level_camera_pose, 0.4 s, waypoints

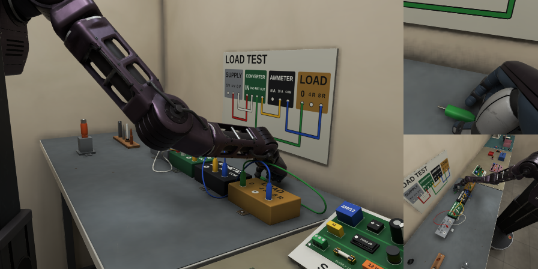R 178 321 909, -25 80 55, 91 0 42, 13, tips 13 21 105, 13 57 105, 5 36 62, -8 34 55, -18 33 50. Base. Camera 337, 0 21 98, 100 0 0
R545580477475580555591500542013t500500500i500500500m500500500r500500500l500500500 B500500500

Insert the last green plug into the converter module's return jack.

R544582477475580555591500542012
